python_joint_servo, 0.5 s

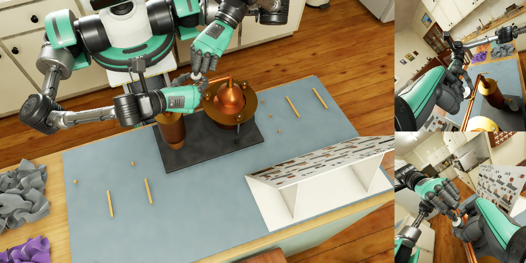R joints 95 21 -65 84 133 -62 29, 414 137 328, -76 51 -41, 57 82 -3, 15, tips 17 25 124, 16 65 125, 7 45 63, -10 43 56, -22 42 51. L joints 93 67 -41 118 113 -73 5, 410 142 349, 13 -32 -94, -57 75 -33, 0, tips 21 -44 81, 17 -48 124, 6 -44 74, -10 -40 66, -22 -38 60. Torso joints 232. Base. Camera 930 13 929, -51 11 -85, 31 95 -7
right.servo_j([1.661, 0.368, -1.130, 1.458, 2.326, -1.085, 0.510])
right.gripper.move(0.015)
right.move_thumb(0.017, 0.025, 0.124)
right.move_index(0.016, 0.065, 0.125)
right.move_middle(0.007, 0.045, 0.063)
right.move_ring(-0.010, 0.043, 0.056)
right.move_little(-0.022, 0.042, 0.051)
left.servo_j([1.624, 1.178, -0.720, 2.052, 1.965, -1.268, 0.091])
left.gripper.move(0.000)
left.move_thumb(0.021, -0.044, 0.081)
left.move_index(0.017, -0.048, 0.124)
left.move_middle(0.006, -0.044, 0.074)
left.move_ring(-0.010, -0.040, 0.066)
left.move_little(-0.022, -0.038, 0.060)
torso.move(0.232)
base.move(0.000, 0.000, 0.000)

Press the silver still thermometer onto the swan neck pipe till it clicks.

right.gripper.move(0.000)
right.move_thumb(0.018, 0.048, 0.117)
right.move_index(0.019, 0.043, 0.117)
right.move_middle(0.007, 0.044, 0.063)
right.move_little(-0.021, 0.042, 0.051)
left.servo_j([1.607, 1.195, -0.717, 2.072, 1.968, -1.253, 0.089])
left.move_thumb(0.021, -0.044, 0.080)
left.move_ring(-0.010, -0.039, 0.067)
